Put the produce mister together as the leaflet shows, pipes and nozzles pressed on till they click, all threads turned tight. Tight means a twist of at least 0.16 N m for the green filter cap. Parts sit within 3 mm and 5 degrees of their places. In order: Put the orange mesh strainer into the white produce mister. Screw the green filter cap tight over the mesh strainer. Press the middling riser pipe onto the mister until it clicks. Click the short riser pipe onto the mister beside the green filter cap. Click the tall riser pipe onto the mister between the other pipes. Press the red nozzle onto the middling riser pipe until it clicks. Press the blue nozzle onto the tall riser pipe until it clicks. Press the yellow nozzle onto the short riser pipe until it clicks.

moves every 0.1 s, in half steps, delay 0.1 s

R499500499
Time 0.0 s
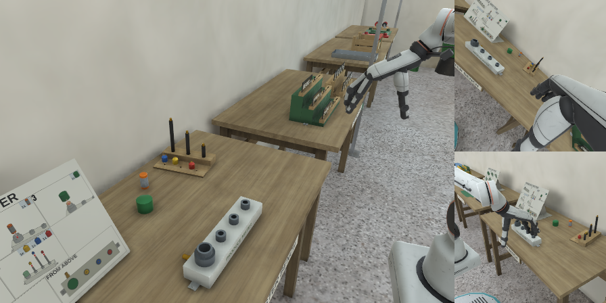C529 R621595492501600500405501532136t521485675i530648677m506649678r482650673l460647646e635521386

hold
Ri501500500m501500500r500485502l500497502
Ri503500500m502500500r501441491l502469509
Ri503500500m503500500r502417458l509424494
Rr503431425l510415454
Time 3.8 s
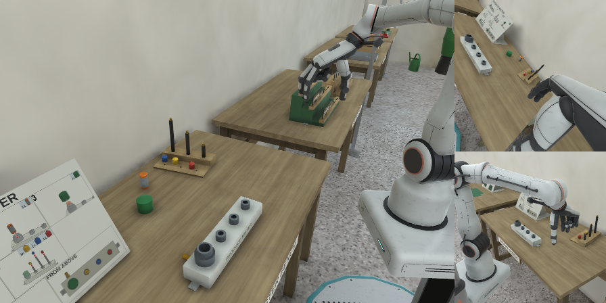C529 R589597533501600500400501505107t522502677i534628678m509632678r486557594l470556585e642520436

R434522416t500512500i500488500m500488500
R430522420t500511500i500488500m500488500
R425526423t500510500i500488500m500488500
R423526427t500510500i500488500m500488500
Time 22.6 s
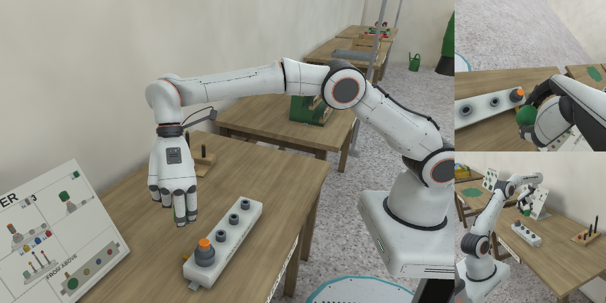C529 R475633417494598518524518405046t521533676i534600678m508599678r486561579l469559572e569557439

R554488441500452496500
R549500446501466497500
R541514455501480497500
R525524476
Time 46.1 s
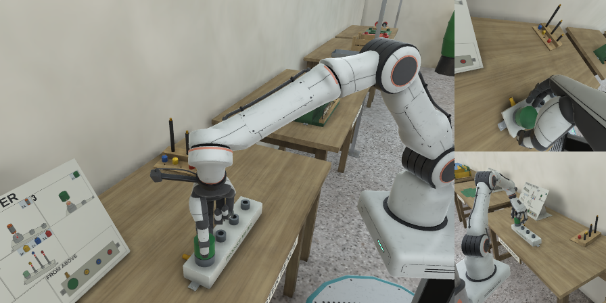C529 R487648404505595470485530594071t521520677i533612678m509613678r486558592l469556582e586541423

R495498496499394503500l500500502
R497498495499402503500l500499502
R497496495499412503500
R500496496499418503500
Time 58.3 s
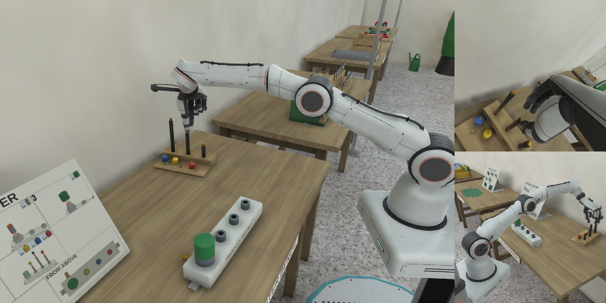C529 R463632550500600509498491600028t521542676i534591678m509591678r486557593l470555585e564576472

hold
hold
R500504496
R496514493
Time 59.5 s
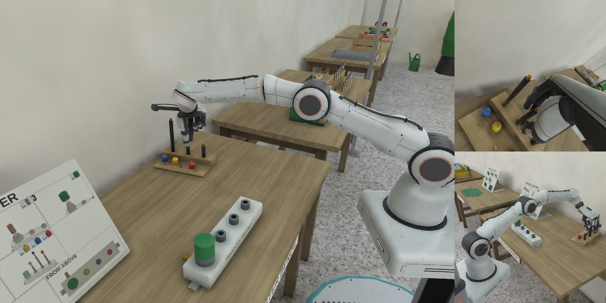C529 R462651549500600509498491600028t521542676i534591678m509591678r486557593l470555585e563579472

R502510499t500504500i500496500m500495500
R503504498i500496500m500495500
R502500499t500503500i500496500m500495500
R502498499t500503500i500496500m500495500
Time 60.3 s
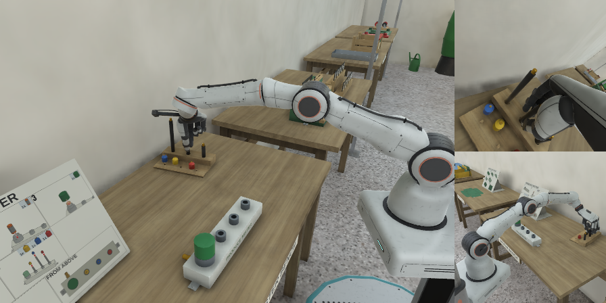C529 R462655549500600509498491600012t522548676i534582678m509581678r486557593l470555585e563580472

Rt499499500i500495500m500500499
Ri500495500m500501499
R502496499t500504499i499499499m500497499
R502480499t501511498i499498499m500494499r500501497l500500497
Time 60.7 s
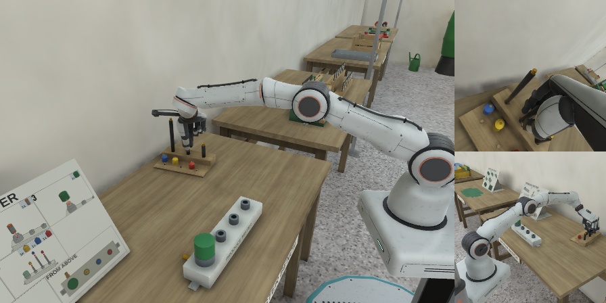C529 R462655549500600509498491600009t521548677i534576678m509579678r486557593l470555585e563580472

R502462496i499499499r500500496l501500496
R509450488i499497499m500495498r500500496
R516452477t501509497i499496498m499494497r500500496l501501496
R528462456r500500496
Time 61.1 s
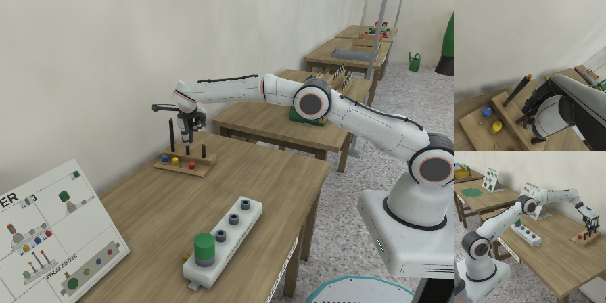C529 R462648548500600509498491600006t522550677i533577678m509578679r486557590l470556581e564576471

R541474435r500501496l501501497
R551478417t500510497r500501496l500501497
R556478409t500511497i499496499m500493497r500501496l500501497
R558480406501500497500t500512496i499495498r500501496l500501497
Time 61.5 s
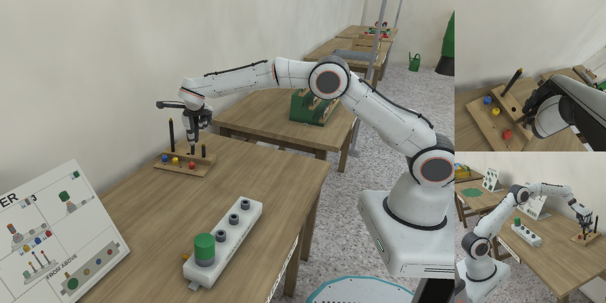C529 R470642536499600509497491600006t522550676i533577678m508578678r486558585l470557577e572558464

R558484406t500513496l500501497
R559484403m500492496r499502498
R557484404r499502498l500501498
R559484403497502495500
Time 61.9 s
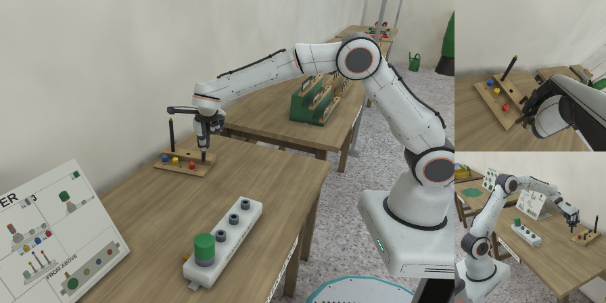C529 R482639515499599510497490599005t522551676i534577677m509578678r486559581l469558573e583542454

R559486403
R559486403
R559486403
R558488406
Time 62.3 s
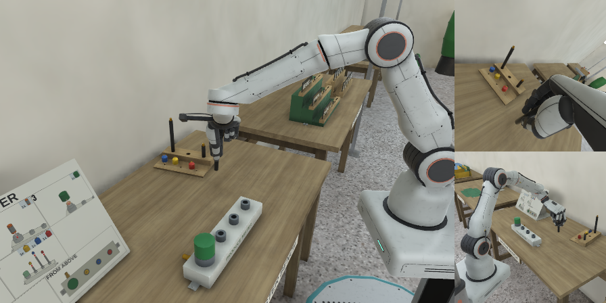C529 R494636494500600510498490599005t522551676i534576677m509578678r486560580l469559572e594533445

R559490403498500497500
R557490407
R557492407
R552494414
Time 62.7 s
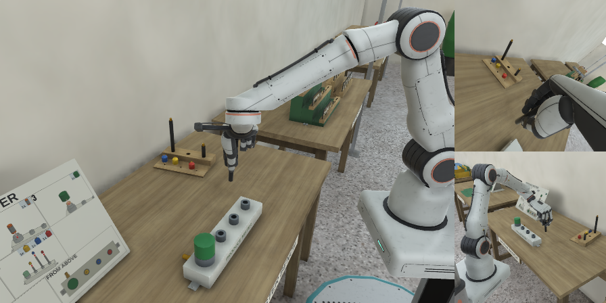C529 R507634474500599510497490599005t522551676i534576677m509578678r486560580l469559572e605527439

R544498425
R531506447
R518516471
R507516489
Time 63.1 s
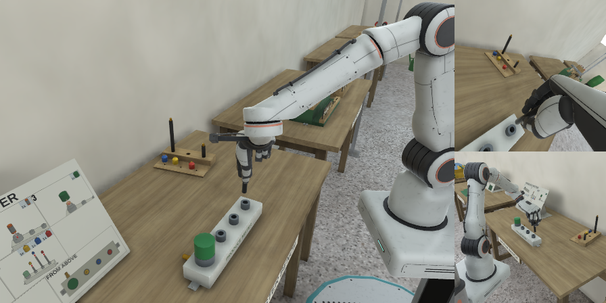C529 R516634458501599510497490599005t522551676i534576677m509578678r486560580l469559572e612525435

R503508498499500498500t499510497i499497499r500502499
Rt499508498i499498500m499493497
hold
hold
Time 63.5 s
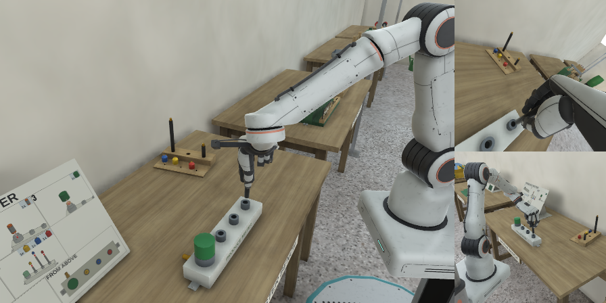C529 R517636457502599510497490599005t522550676i534577678m509578678r486561579l469559572e611525435

Rm500494497
hold
R499500503
hold
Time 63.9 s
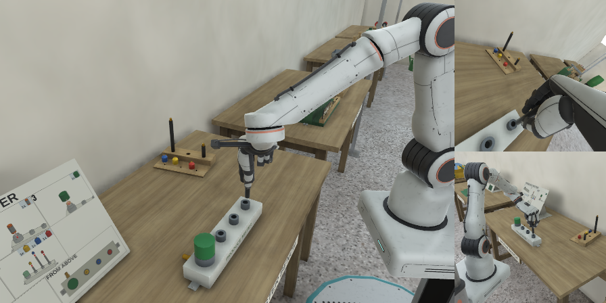C529 R517636457502600510497490600006t522550677i533577678m509577678r486561579l469559572e611525435

hold
hold
R497504499498500501500
R495510499496500500500
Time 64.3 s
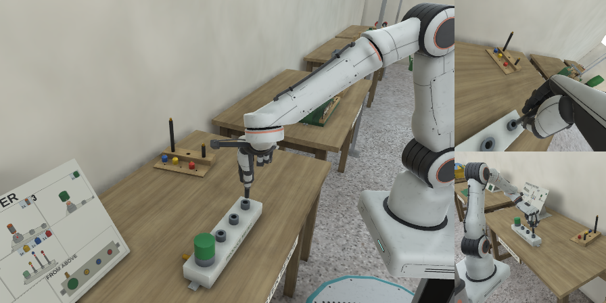C529 R517636457502600509497491600006t522550677i533577678m509577678r486561579l469559572e611525435

R496514500496500500500
R498512501
R503510501
R503508501
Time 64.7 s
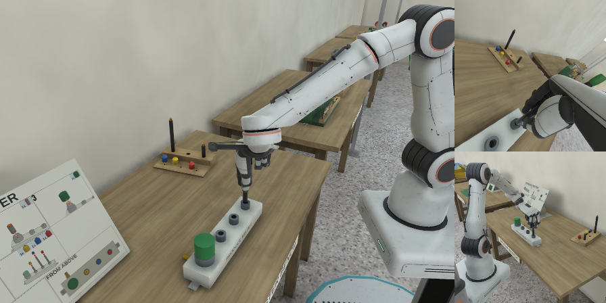C529 R516639456502600507497493600006t522550677i533577678m509577678r486561579l469559572e609526435

R503510501
R501510502
R501506502
hold
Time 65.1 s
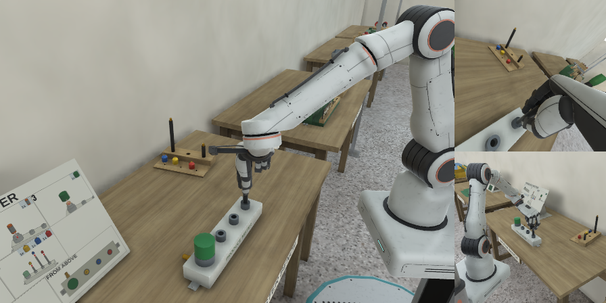C529 R516641456502600507497493600006t522550677i533577678m509577678r486561579l469559572e608527434

R503498501
Rt498510497m499493497
R503500501t499513496i500496498m499492496r500500501l500500501
R501508502t500523492i498491496m499487493r500499502l501500502
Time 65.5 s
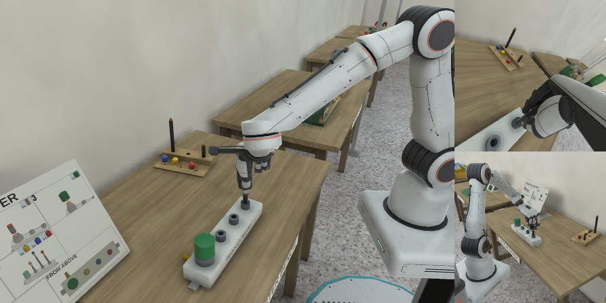C529 R516642456501600507497493600006t522550677i533577678m508577678r486561579l469559572e608527434

R500516500t502531488i497488495m499483491l501500501
R502520499r499500500
R502518499t501527490i498489496m499484492r499501498l500500499
R502520499t500525490i498490496m500485492
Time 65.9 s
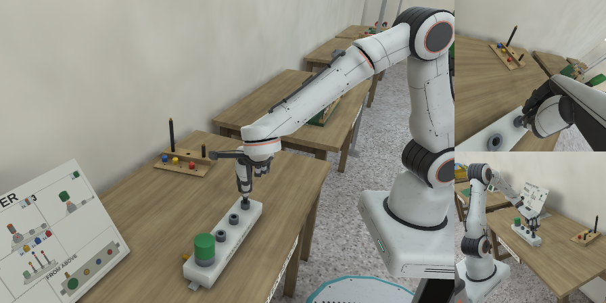C529 R516645456502600507497493600003t522552676i533576677m508577677r486561581l469559573e606527434

R503524498t501527490i498489496m500484492
R503528498t503531487i496486494
R501532497t503534485i496484493m498482491
Rt503536484i495483492m498481491
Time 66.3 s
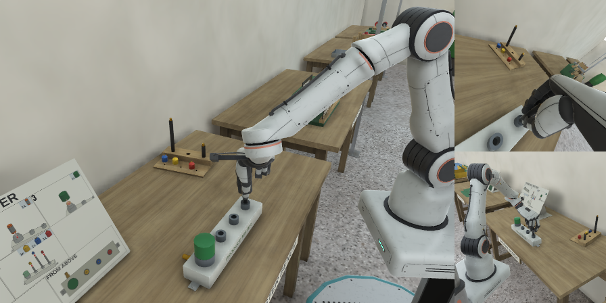C529 R516646456501600508498492600002t522553676i534576677m509578677r485561579l468559572e605527434

hold
hold
hold
R503516501
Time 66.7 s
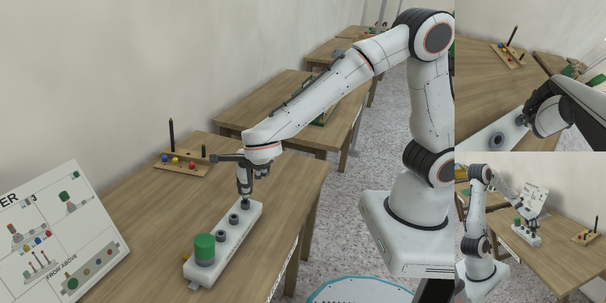C529 R516647455501600508497492600000t521556674i533576677m506578677r485561579l468559572e605528434

R503506501
R503498501
R501492502
R501492502
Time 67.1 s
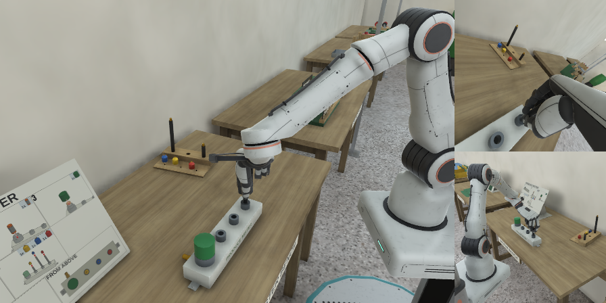C529 R516646455502600507497493600000t521556675i533576677m506578678r485561579l468559572e605528434

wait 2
R503494501t502517494i498491497m501490496
R501496502t499500500i500499500m500499500
R501498502t500499500i500501500m500501500
Rt500499500i500501500m500501500
Rt500499499i499502499m500502499
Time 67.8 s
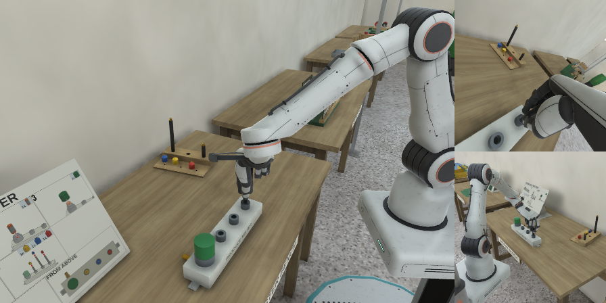C529 R516646456502600507497493600004t521553675i533577678m506579679r485561579l468559572e605528434

Rt500498499i499503499m500503499
Rt500490501i500511500m501511500r500498505l501498504
R503498501t500489502i500514500m501513500
Rt500492502i501510501m503509500r500497509l501497508
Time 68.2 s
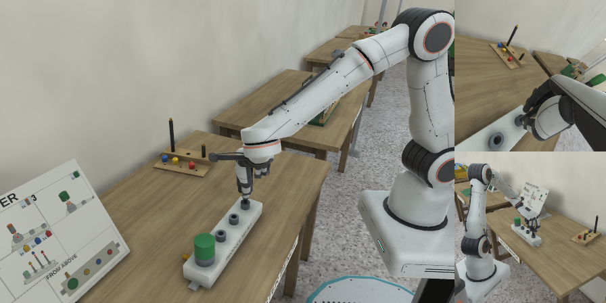C529 R516646456501600507497493600013t521550675i533583677m506584678r485560580l469559573e605528434

Ri501503501m502502500r500499506l500499505
R503500501i501499500r500500505l500500504
Rm500498500r500500503l501500502
Ri500499500r500500503l501500502
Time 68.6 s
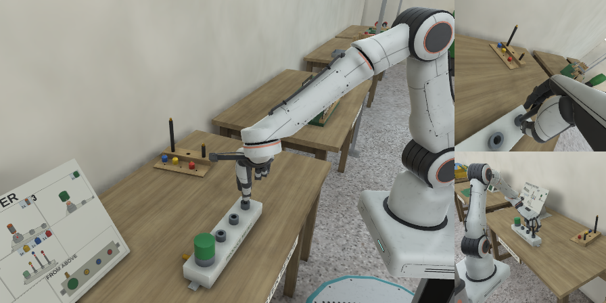C529 R516646456501600507497493600029t521541677i534592678m509592678r486558589l469556581e606527434

Rr500500503l501500502
Rr500499502l501500502
Rr500499502
R503488501
R503468501
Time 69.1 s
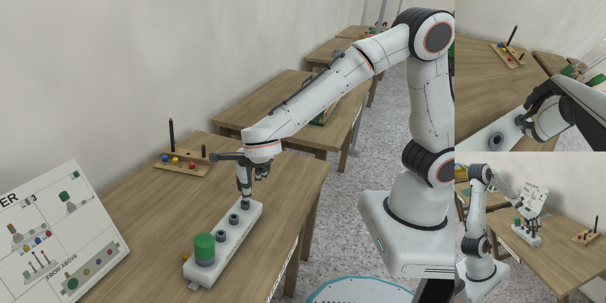C529 R516646456501600507497493600028t521541677i534591678m509591678r486557593l470556584e606527434

R503446501
R503430501
R501422502
R499422505
